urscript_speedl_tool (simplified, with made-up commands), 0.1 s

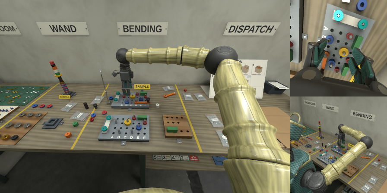R -125 425 649, 0 100 -1, 2 1 100, 70. Base. Head -9 37. Camera 1324, 0 60 80, 100 0 0

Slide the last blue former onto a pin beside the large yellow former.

speedl(in_tool([0.148, 0.180, 0.001, 0.00, 0.00, 0.00]), a=5)
rq_move(97)
set_base([0.000, 0.000, 0.00])
set_head([0.00, 0.00])
